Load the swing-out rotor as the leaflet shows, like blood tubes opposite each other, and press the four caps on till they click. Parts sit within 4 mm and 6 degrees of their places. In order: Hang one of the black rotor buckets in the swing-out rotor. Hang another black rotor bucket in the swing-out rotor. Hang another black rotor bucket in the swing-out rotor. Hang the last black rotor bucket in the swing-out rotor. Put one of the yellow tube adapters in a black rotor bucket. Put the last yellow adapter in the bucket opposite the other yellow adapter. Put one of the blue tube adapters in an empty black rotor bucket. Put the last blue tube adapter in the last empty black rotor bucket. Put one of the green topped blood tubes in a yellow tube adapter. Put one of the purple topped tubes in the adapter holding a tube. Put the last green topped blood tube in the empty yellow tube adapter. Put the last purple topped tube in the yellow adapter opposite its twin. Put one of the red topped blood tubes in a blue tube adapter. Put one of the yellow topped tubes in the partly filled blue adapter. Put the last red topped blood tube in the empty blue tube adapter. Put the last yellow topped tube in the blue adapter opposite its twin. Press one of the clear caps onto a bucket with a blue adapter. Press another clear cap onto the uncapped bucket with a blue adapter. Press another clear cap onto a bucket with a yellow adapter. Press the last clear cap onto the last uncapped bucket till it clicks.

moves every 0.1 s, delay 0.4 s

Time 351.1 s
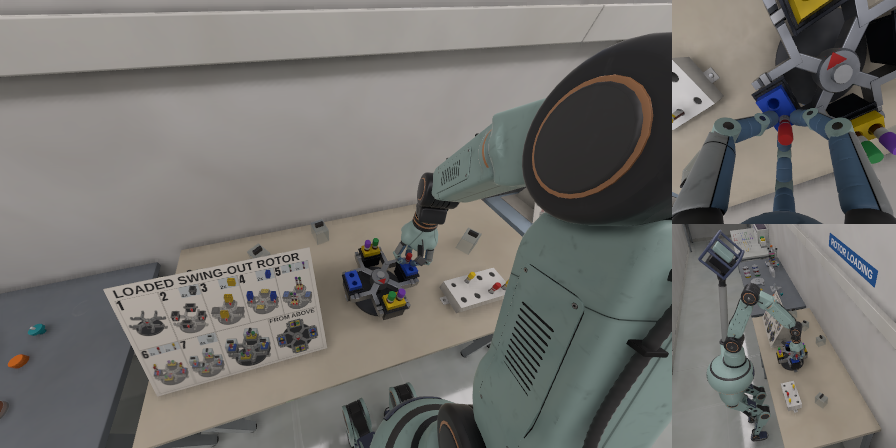C547 R551636347498600499428499569022t500481646i517509647m484510646e547514284

R503475500t500499500i501500500m499500500
R517473497500503499500
R532479495500506499500
R544490495500507499500
R550500494500507499500
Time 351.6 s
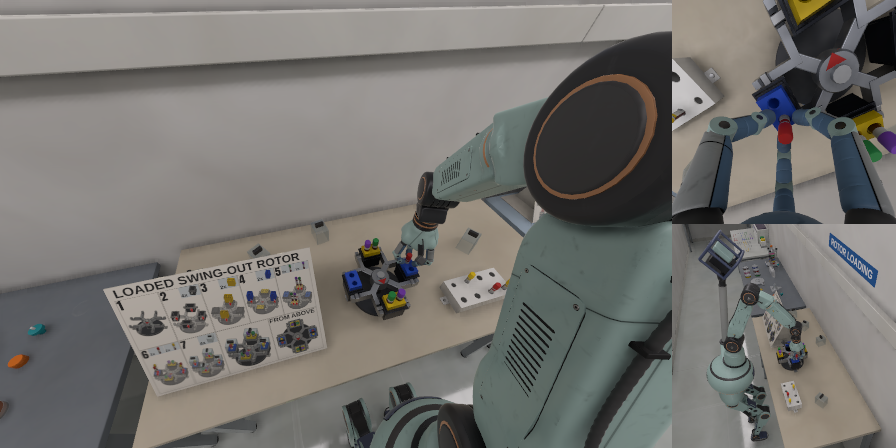C547 R551632347498600499428499569024t500480646i517510647m483510646e547512280

R552505494500508499500
R552508493500508499500
R550511493500507499500
R549514494500507498500
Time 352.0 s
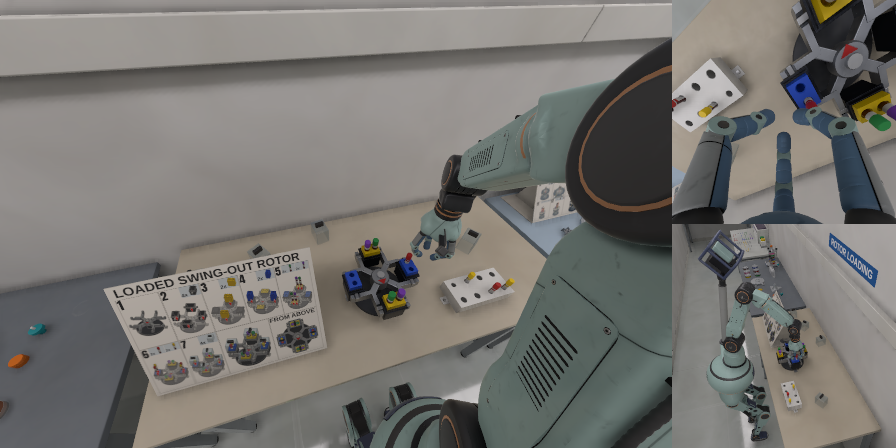C547 R567625345499600500434499575025t500479646i518510647m482510646e551511278

R542518495500507498500
R532521496500506498500
R520521498
R510521499500502499500
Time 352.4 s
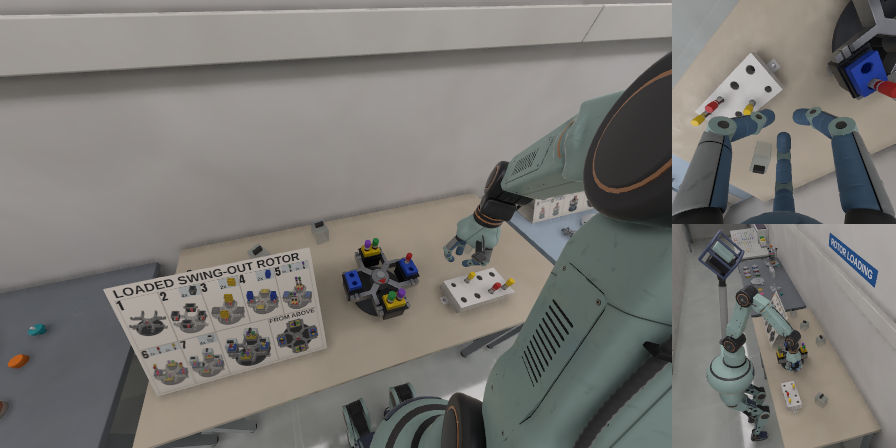C547 R589629342499600500443499582025t500479646i518510647m482510646e558513283

R504515499
R501509500
hold
R500502500
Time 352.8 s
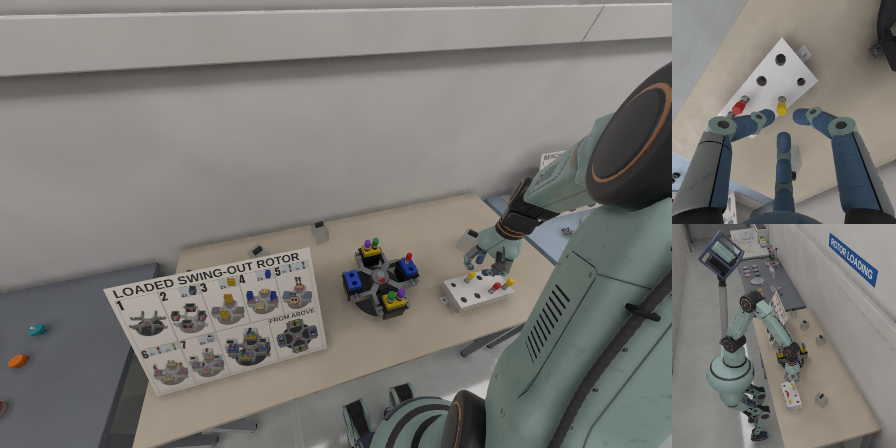C547 R601638341500600500449500586025t500479646i518510647m482510646e564517289

R500501500
hold
hold
R500504502
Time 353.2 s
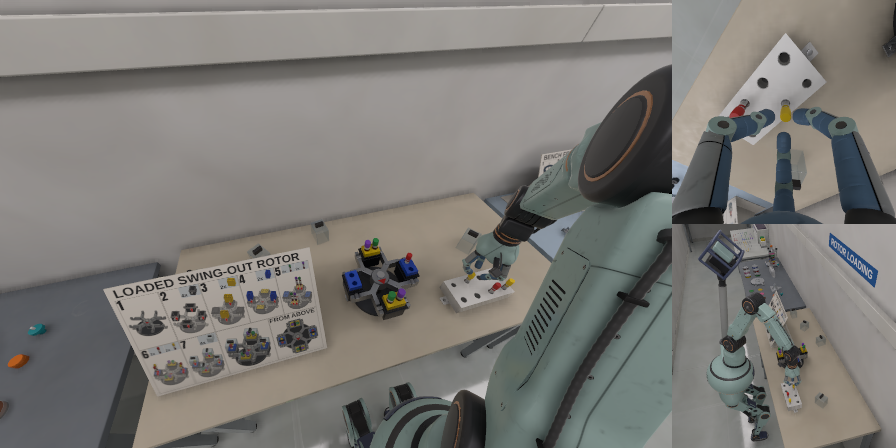C547 R602641341500600500449500586025t500479646i518510647m482510646e565518290

R500509504t500504500i496498500m504498500
R500520503
R500528501t500504500i496498500
R500522500t500504500i495498500m504498500
R500511500t500504500i495498500m504498500
